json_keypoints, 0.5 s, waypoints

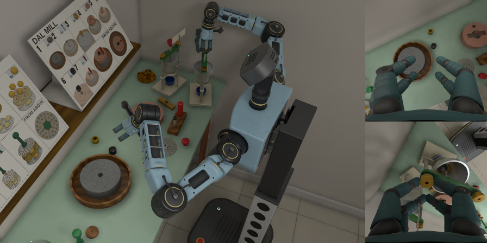R 482 -395 260, 9 13 -99, -76 65 2, 20, tips 19 -16 130, 19 19 131, -19 5 126, -19 -5 126. L 466 282 300, 55 -7 -83, -27 -96 -10, 39, tips 18 27 131, 19 -28 131, -19 -27 131, -19 27 131. Base. Camera -149 1011 1386, 31 -61 -73, -87 -49 4
{"right": {"points": [471.4, -410.7, 378.1, 496.7, -408.2, 259.2, 466.6, -382.5, 259.9], "thumb": [19.0, -16.4, 130.2], "index": [18.6, 19.3, 131.1], "middle": [-18.6, 4.7, 126.2], "ring": [-18.6, -4.7, 126.3]}, "left": {"points": [399.7, 290.9, 399.4, 458.0, 253.9, 296.9, 474.2, 310.1, 302.7], "thumb": [18.1, 27.3, 131.3], "index": [18.6, -27.7, 130.7], "middle": [-18.6, -27.1, 130.8], "ring": [-18.6, 27.3, 130.6]}, "base": [0.0, 0.0, 0.000]}

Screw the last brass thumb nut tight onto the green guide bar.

{"right": {"points": [466.5, -410.1, 378.2, 479.4, -426.4, 259.3, 489.9, -404.2, 260.0], "thumb": [18.8, 13.5, 113.2], "index": [18.6, -26.8, 98.1], "middle": [-18.6, -25.7, 101.7], "ring": [-18.6, 25.8, 101.9]}, "left": {"points": [399.7, 291.0, 399.2, 457.9, 253.8, 296.8, 474.2, 310.6, 302.6], "thumb": [18.1, 27.2, 131.3], "index": [18.6, -27.9, 130.7], "middle": [-18.6, -27.1, 130.7], "ring": [-18.6, 27.5, 130.6]}}
